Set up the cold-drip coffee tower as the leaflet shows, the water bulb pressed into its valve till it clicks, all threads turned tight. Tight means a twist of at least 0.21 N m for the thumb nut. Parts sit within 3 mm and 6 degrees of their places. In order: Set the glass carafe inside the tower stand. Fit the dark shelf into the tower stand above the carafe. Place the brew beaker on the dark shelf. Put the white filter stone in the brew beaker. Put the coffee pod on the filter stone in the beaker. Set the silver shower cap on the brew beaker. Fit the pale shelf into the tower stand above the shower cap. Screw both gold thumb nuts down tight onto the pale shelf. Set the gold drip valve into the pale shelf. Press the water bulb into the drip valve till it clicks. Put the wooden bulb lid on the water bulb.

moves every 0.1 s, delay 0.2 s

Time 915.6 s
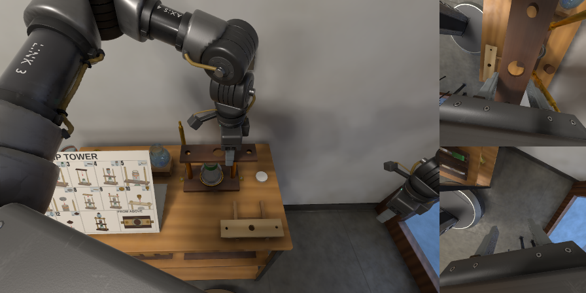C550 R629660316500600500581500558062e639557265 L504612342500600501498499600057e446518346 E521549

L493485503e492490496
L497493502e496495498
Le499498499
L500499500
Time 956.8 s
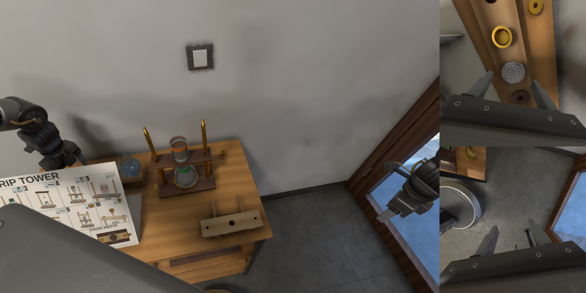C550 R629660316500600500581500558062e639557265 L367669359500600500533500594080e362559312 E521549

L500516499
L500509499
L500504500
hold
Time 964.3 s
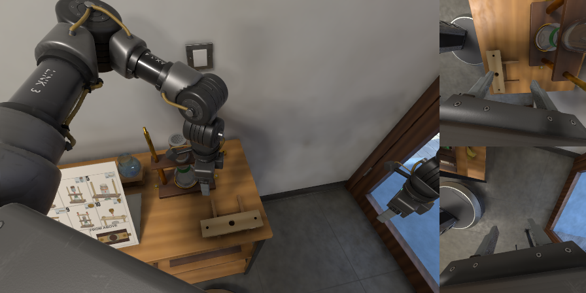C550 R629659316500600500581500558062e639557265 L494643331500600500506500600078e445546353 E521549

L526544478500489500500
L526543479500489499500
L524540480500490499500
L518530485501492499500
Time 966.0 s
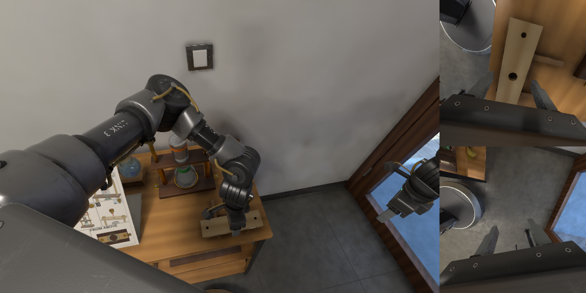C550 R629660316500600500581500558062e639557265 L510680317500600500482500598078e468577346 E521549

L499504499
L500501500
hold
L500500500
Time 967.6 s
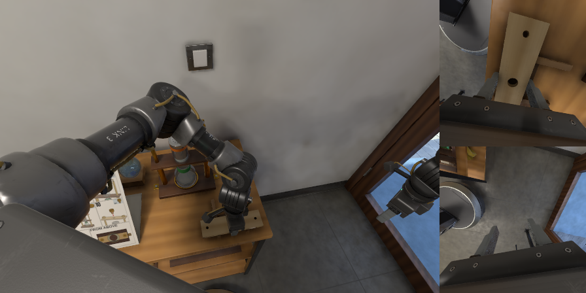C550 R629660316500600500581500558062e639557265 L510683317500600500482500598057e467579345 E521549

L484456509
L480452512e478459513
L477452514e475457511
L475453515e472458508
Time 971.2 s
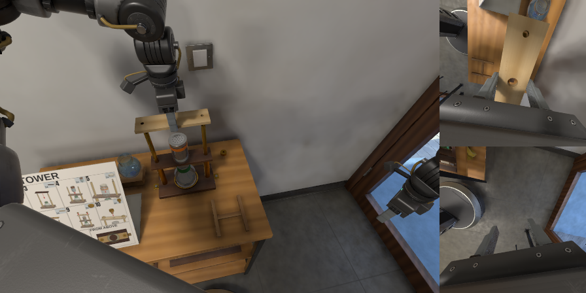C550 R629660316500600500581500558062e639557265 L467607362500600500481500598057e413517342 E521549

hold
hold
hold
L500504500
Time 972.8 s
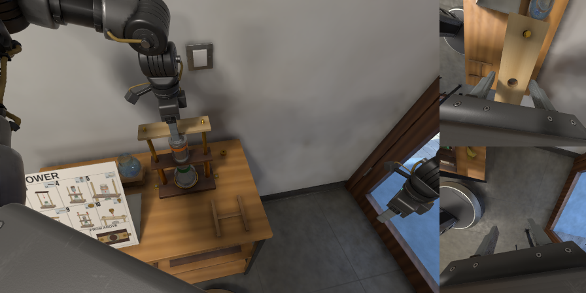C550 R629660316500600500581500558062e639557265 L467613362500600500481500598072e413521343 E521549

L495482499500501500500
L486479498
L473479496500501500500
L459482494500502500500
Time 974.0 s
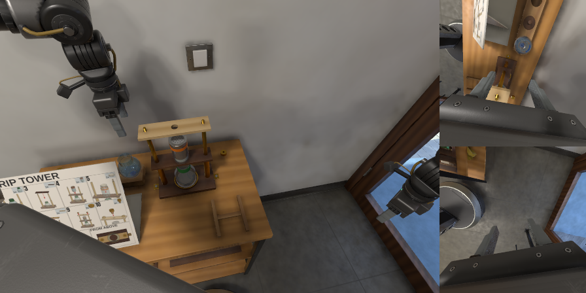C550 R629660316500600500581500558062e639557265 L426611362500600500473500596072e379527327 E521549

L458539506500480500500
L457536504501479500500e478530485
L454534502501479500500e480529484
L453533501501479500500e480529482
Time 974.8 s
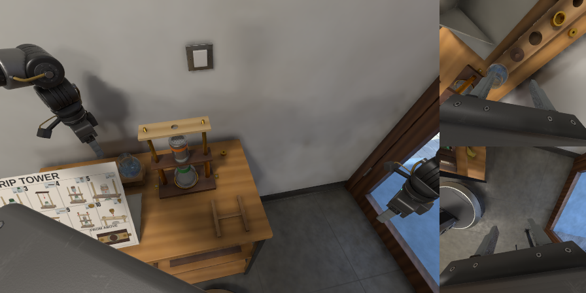C550 R629660316500600500581500558062e639557265 L393639366501600499428501569072e366546317 E521549

L452530500501479500500
L451530500501479501500
L452530500500479501500
L452529501500480500500
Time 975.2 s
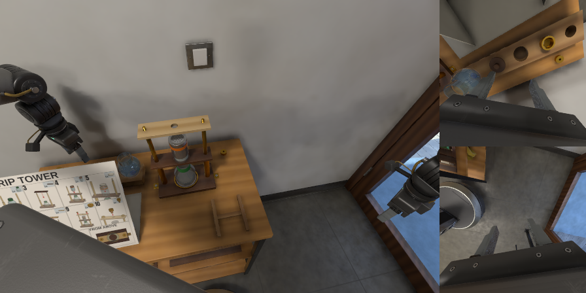C550 R629659316500600500581500558062e639556265 L371652366500600500409501542072e363553313 E521549

L451528502501480500500
L450527505501481501500e513522514
L453525508500483501500e522530520
L460521512500487500500e530537527
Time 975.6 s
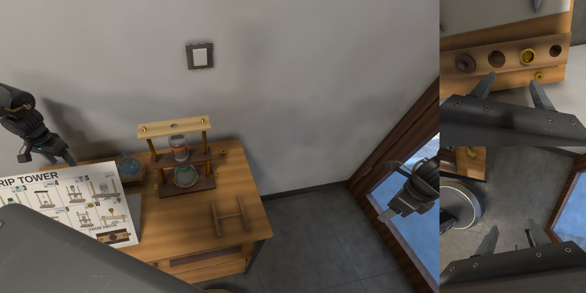C550 R629659316500600500581500558062e639556265 L353663366500600500402501518072e365557315 E521549

L467517516501490500500e536545527
L476511517501494501500e534545519
L484506514e526541509
L493502509
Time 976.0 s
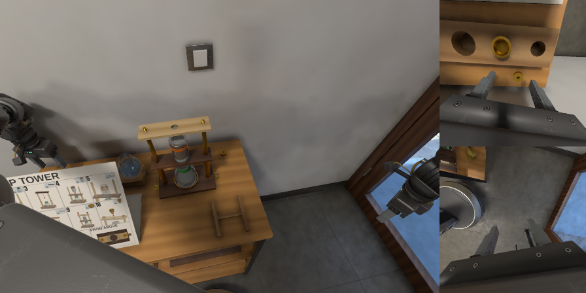C550 R629660316500600500581500558062e639557265 L337671371501600500400501500072e376572325 E521549

L498502504500500500500
hold
L500501501
hold
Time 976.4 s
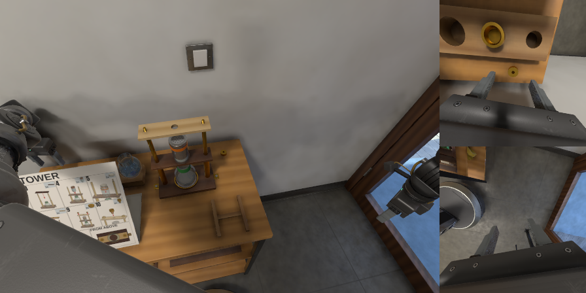C550 R629660316500600500581500558062e639557265 L334673374500600500400500499072e383585327 E521549

hold
hold
R500502500 L500502500
R500509500e500508501 L500509500e499508500
R500518500e500517500 L500518500e499516500
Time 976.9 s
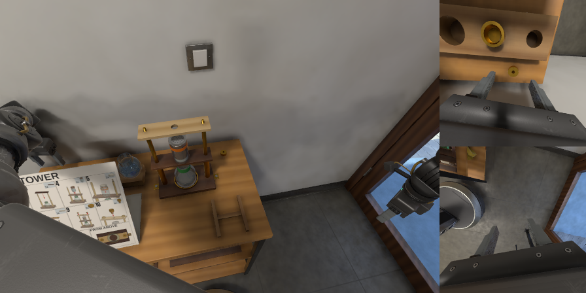C550 R629660316500600500581500558062e639557265 L334673374500600500400500499072e383585327 E521549

R500524500e500523500 L500524500e500524499
R500525500e499524500 L500525500e501528498
R500524500e500523500 L500524500e501525499
R500518500e501519499 L500517500e499517502
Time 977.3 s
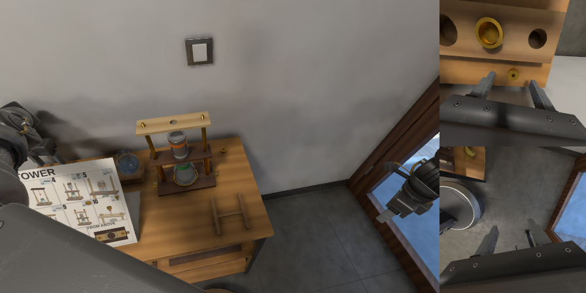C550 R629660316500600500581500558062e639557265 L334673374500600500400500499072e383585327 E521549

Re501510499 L500508500
hold
hold
hold
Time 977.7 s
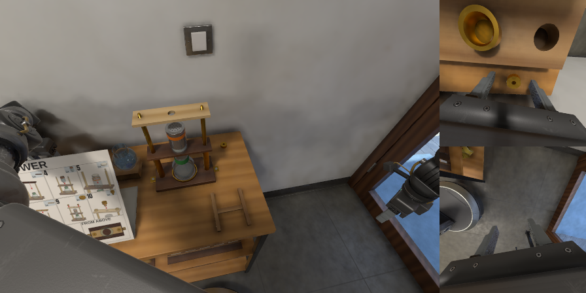C550 R629660316500600500581500558062e639556265 L334673374500600500400500499072e383584327 E521549

R500501499
hold
L500500500500500500460
L500500500500500500460
L500500500500500500460
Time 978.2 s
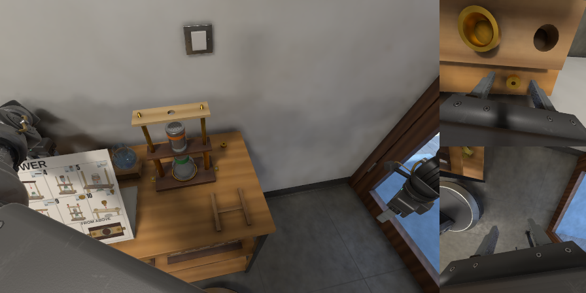C550 R629659316500600500581500558062e639556265 L334673374500600500400500499072e383584327 E521549

L500500500500500500460
L500499500500500500460
L500499500500500500466
hold
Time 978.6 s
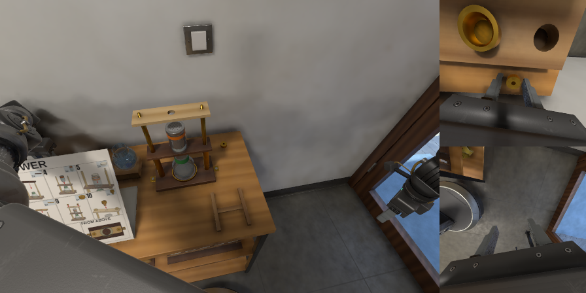C550 R629659316500600500581500558062e639556265 L334673374500600500400500499027e383584327 E521549

L500500499
L501496500
L503490500
L510486500501499500500
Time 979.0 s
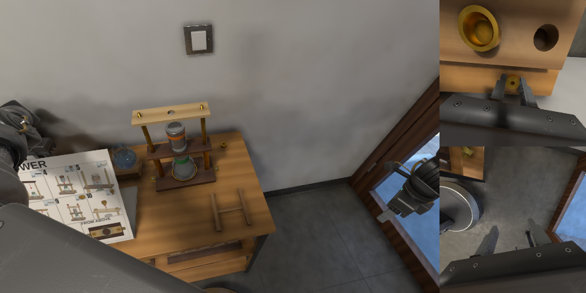C550 R629659316500600500581500558062e639556265 L334672374500600500400500499027e383584327 E521549

L522485498
L530482495499500500500
L531476493
L531471490499501499500
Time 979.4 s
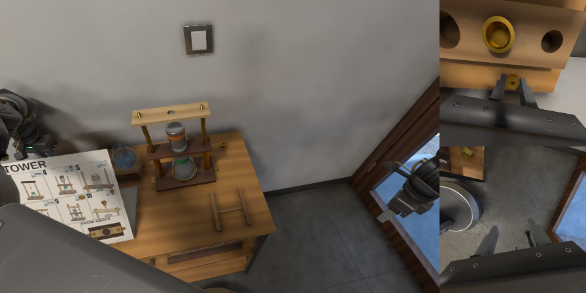C550 R629659316500600500581500558062e639556265 L341667374500600501400500498027e376570326 E521549

L534468489
L540466490
L546466494
L551467500
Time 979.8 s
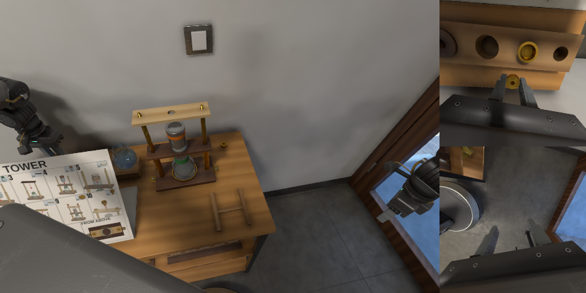C550 R629659316500600500581500558062e639556265 L355654370500600500400500499027e365558316 E521549

L552469505
L552469508e506488509
L552470510e511487515
L553469511e515484519
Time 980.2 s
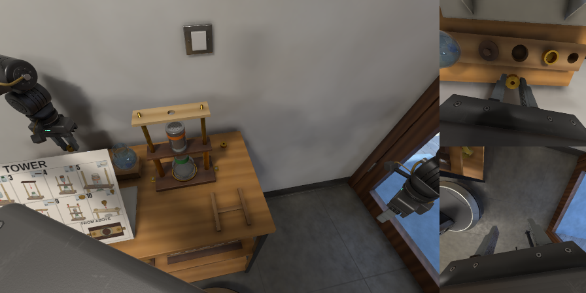C550 R629659316500600500581500558062e639556265 L372643371500600500400500499026e363555314 E521549

L552469511e518480521
L551468511e522474523
L550467510e523468521
L548463510e526467521
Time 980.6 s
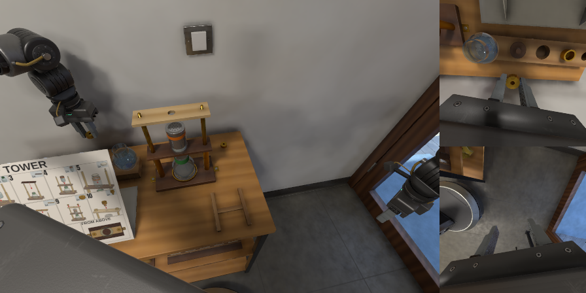C550 R629660316500600500581500558062e639556265 L393630375500600500400500499026e369549320 E521549

L546461509e527465518
L543459509e529463516
L541456509e530461513
L537453509e530462510
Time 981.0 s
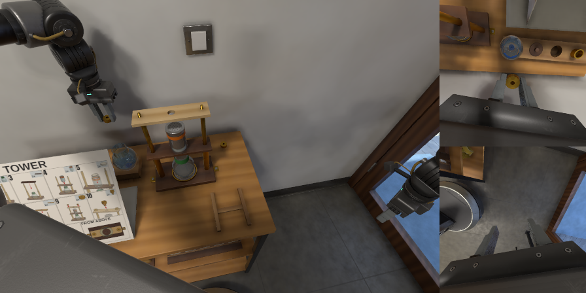C550 R629659316500600500581500558062e639556265 L414613379500600500400500499026e381532330 E521549

L534453508e532461507
L527459508e528467504
L518470506
L510482504
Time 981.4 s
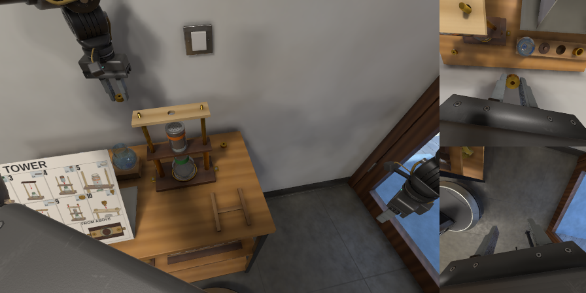C550 R629660316500600500581500558062e639557265 L428595383500600500400500499026e393517333 E521549

L504492502
L501497501e503494499
hold
hold
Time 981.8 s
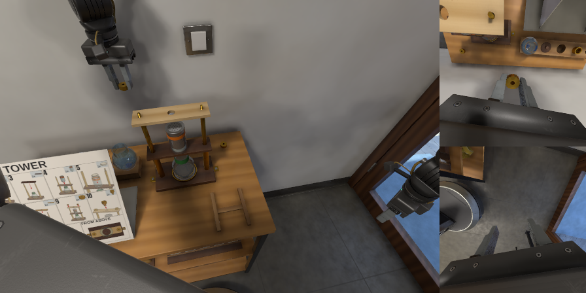C550 R629660316500600500581500558062e639557265 L430591384500600500400500499026e397514333 E521549

hold
hold
hold
B500500506
B500500517
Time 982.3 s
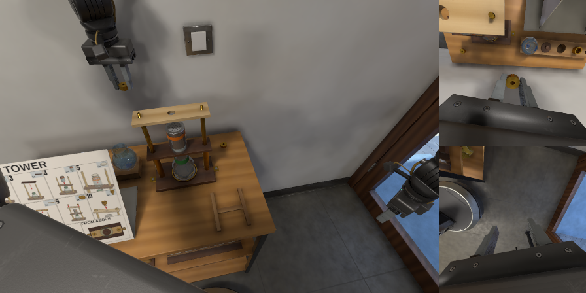C550 R629660316500600500581500558062e639557265 L431591384500600500400500499026e397513333 E521549

B500500529
R498499501 L497500500 B500500540
B500500550
R498499501 L497500499 B500500560
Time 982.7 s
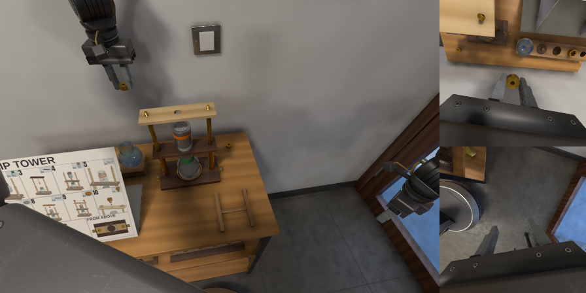C550 R629660316500600500581500558062e638557265 L430590384500600500400500499026e396513333 E521549

B500500567
B500500572
R500500500 B500500575
R500500501 B500500577
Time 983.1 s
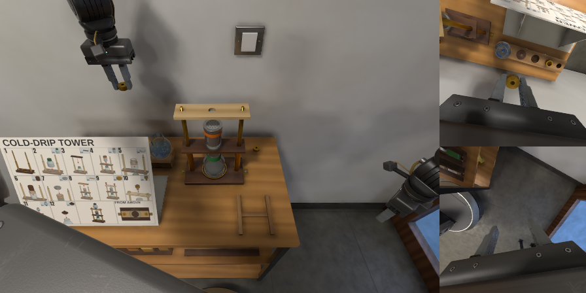C550 R629660316500600500581500558062e637557269 L430591383500600500400500499026e393513330 E521549

L499500500 B500500576
B500500575
L500499499 B500500572
B500500565
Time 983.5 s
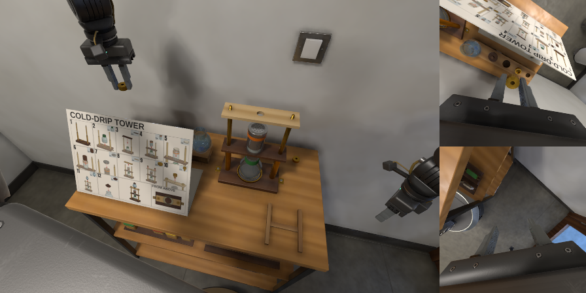C550 R629660316500600500581500558062e637557270 L430591383500600500400500499026e393513330 E521549

B500500558
R501500499 B500500549
R501500498 L502499500 B500500539
B500500527
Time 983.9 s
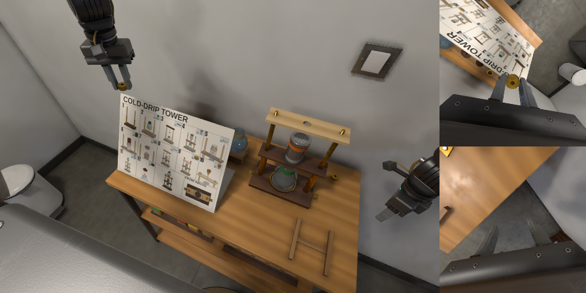C550 R629660316500600500581500558062e639557266 L430591383501600500400501499026e397513332 E521549

B500500515
R502501498 L503499500
hold
hold
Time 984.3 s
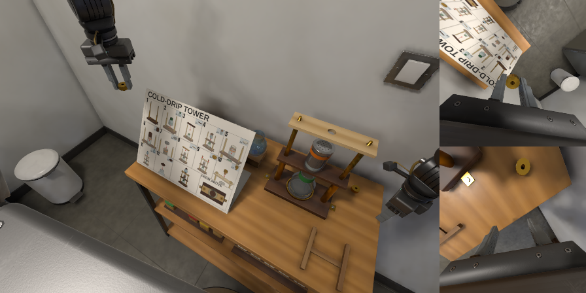C550 R629660316500600500581500558062e639557265 L430591384501600500400501499026e397513333 E521549

hold
hold
R498499508500499500486
R496499518500497500500
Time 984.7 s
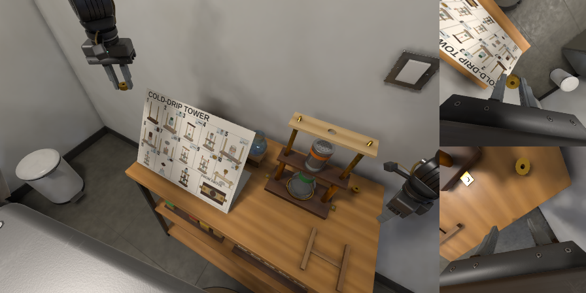C550 R629660316500600500581500558062e639557265 L430591384500600500400500499026e397513333 E521549

R493499533500495500500
R491499543500494500500
R489498549500494500500
R490498545500494500500
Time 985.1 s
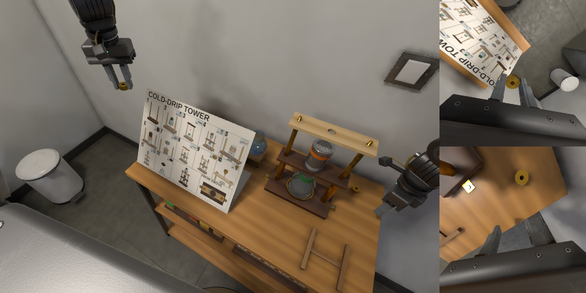C550 R627660325500600500579500562048e631558275 L430590384500600500400500499026e397513333 E521549

R492498534500495499500
R496499520500497499500
R499500510
R500500504501499500500
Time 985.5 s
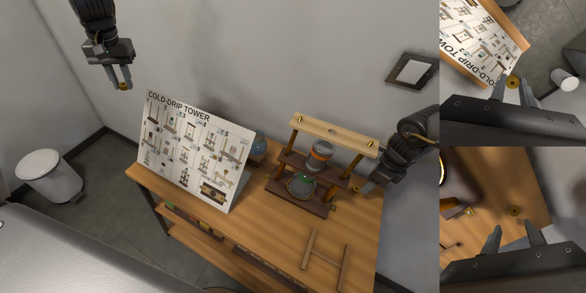C550 R624659340500600500574501567048e619560285 L431591384500600500400500499026e397513333 E521549

hold
hold
R500509501
R500519501
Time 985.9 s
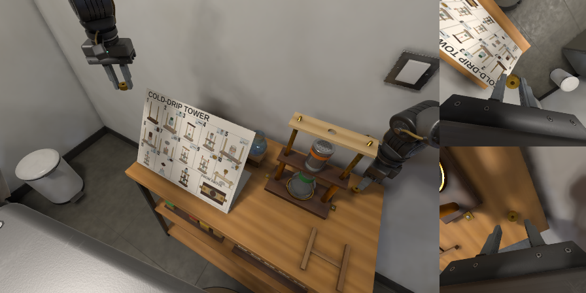C550 R623659343500600500573500569048e616561288 L430590384500600500400500499026e397513333 E521549

R499526501
R500526501
R499522501
R500517500
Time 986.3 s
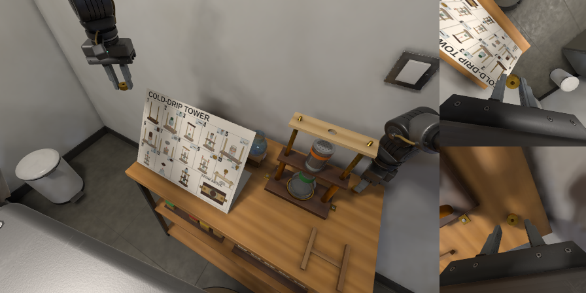C550 R623667343500600500573500569048e612568289 L430591384500600500400500499026e397513333 E521549

R500510500
hold
R500501500
hold
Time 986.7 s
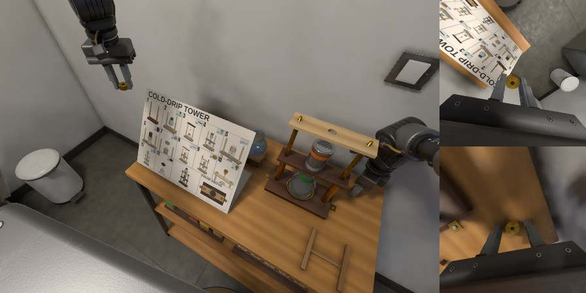C550 R623673343500600500573500568048e610572290 L430591384500600500400500499026e397513333 E521549

hold
R500500500500500500460
R500500500500500500460
R500500499500500500460
R500500499500500500460
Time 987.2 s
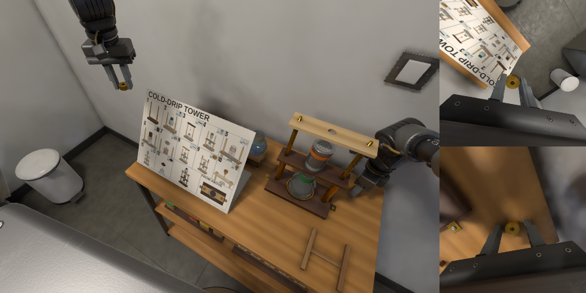C550 R623673343500600500573500569047e609572290 L430591384500600500400500499026e397513333 E521549

hold
hold
R500496500
R500489500
R501483500
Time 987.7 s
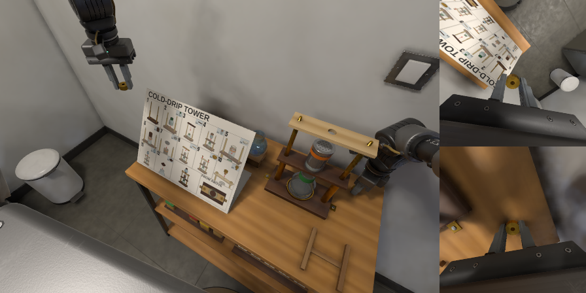C550 R623673343500600500573500569026e610572290 L430591384500600500400500499026e397513333 E521549

R500483500
R500487500
R500493499
hold
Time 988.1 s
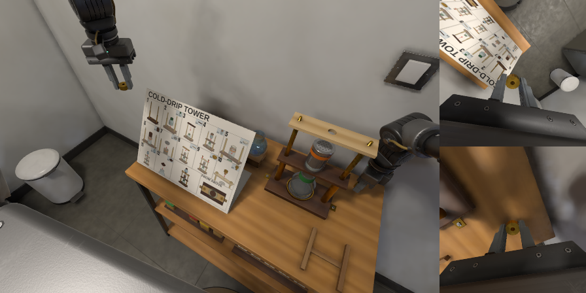C550 R623668343500600500573500569026e612568289 L430591384500600500400500499026e397513333 E521549

R500499500
hold
hold
B500500496
B500500484
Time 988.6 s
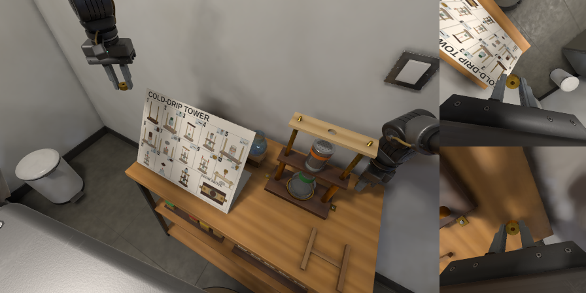C550 R623666343500600500573500568026e613567289 L430591384500600500400500499026e397513333 E521549

B500500466
R503500499 L503499500 B500500450
R504501498 L505499500 B500500440
B500500436
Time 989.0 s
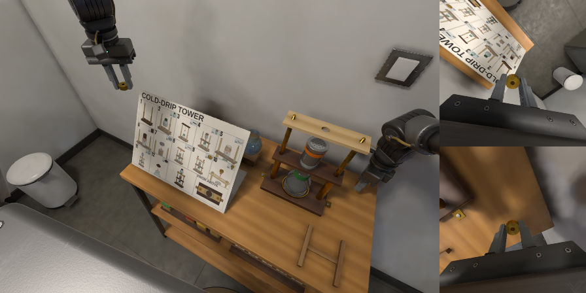C550 R624666343500600500573500569026e615566286 L431591384501600500400501499026e401513335 E521549

R500500499500501500500 B500500438
L499499499 B500500445
B500500459
L498500500 B500500475
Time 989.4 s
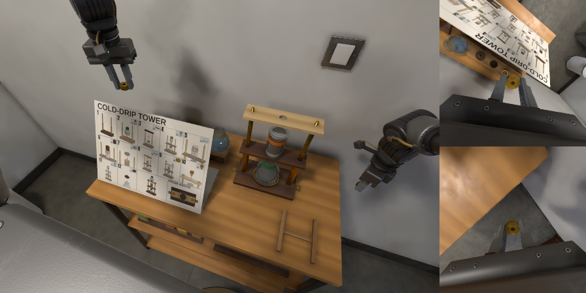C550 R623666343500600500573500568026e614566286 L431591384500600500400500499026e399513335 E521549

R498499501 L497500500
R497499501500499500500 L496500499
hold
R500499500
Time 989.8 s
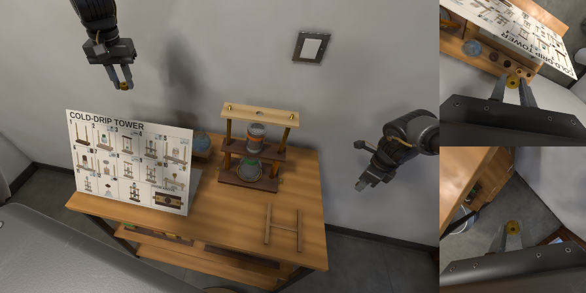C550 R623666343500600500573500568026e612567289 L430590384500600500400500499026e397513333 E521549

hold
hold
hold
hold
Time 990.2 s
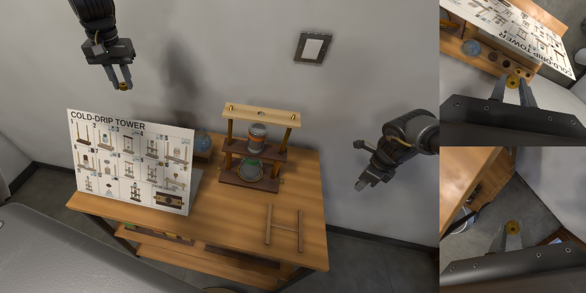C550 R623666343500600500573500568026e613567289 L430590384500600500400500499026e397513333 E521549

R493491501500496500500 L510499497500503500500
R486482502500492500500 L523497495500506500500
R478469503500486500500 L539495491500509500500
R471460504500482500500 L550495488500512500500
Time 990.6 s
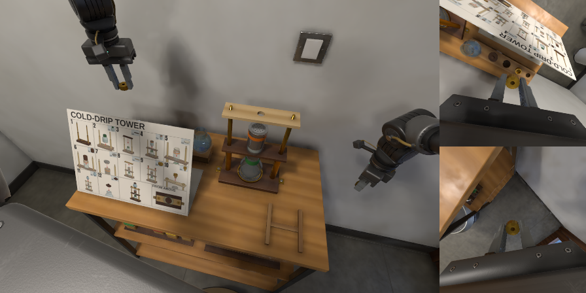C550 R622664344500600500570500571026e614563289 L433590383500600500400500501026e399512333 E521549

R466455505500480500500 L556494487500514500500e531489509
R464454505499479500500 L557494487500514500500e535488508
R464453505499479500500 L558494487500514499500e537489508
R465454505499479500500 L557494487500514499500e539491507
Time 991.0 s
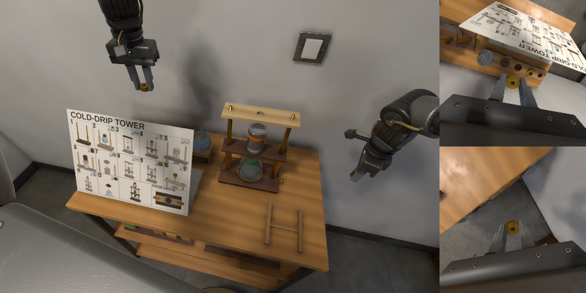C550 R610648346500600501551499586026e613549290 L453588379500600500402500518026e411509337 E521549

R465454505500479500500 L557494487500514499500e541491506
R464454505500479500500 L557494487500514500500
R465453505499479500500 L558494487500514500500
R464454506499479501500 L557494487500514500500
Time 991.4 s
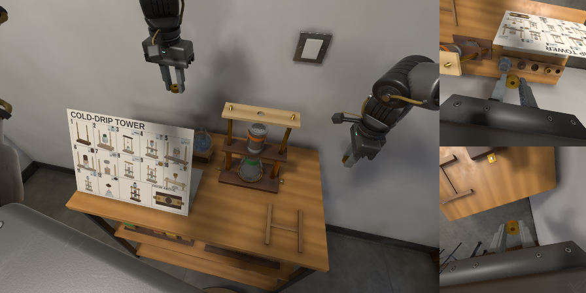C550 R598632347501600500527499596026e609538291 L473586374500600500406500534026e423506339 E521549

R465454506499479501500 L555494487500514500500
R465455506500480500500 L551495488500513499500e544494496
R465454505500479500500 L540496491500510499500
R464455504500479500500 L525497494500506499500
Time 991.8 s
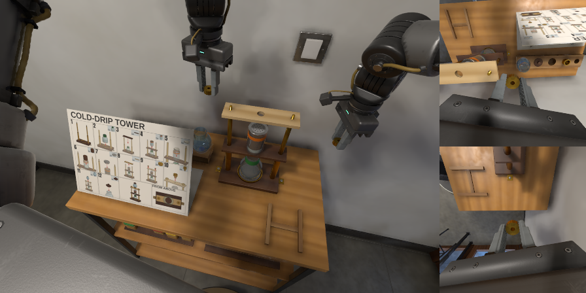C550 R583614350500600500498500600026e600525292 L496584369499600500415500552026e442504340 E521549

R462456506500479500500 L511498497
R459459507500478500500 L504499499500501500500
R457465508500478500500
R456473507500478500500
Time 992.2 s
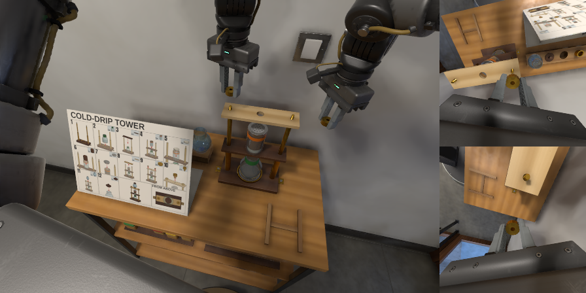C550 R567593353500600500465500594026e582510293 L508583366500600500420500561026e452503338 E521549

R466483505500483500500
R476490504500488500500
R489496502
hold
